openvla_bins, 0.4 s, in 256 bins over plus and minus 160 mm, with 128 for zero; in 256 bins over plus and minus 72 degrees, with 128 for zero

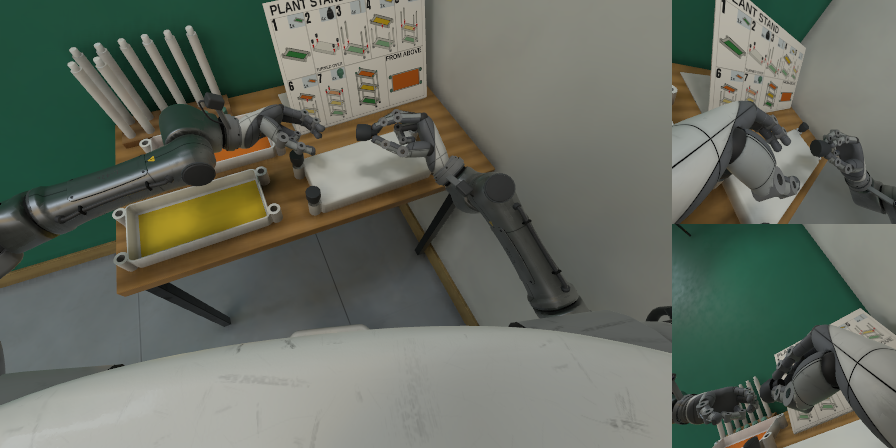R 89 -186 583, -98 -10 16, 8 -99 -11, 6, tips 17 38 134, 25 61 136, 6 59 135, -12 46 60. L -47 -175 584, 91 37 18, -19 77 -60, 46, tips 13 -20 134, 25 -82 136, 6 -81 135, -11 -44 71. Base. Head -6 61. Camera 589, 0 -48 -88

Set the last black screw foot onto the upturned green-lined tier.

112 130 124 129 123 131 0 128 128 128 128 127 128 128 128 128 128 128 128 131 114 127 116 145 110 113 128 128 128 128 128 128 128 128 128 128 128 128 128 128 128 128 128
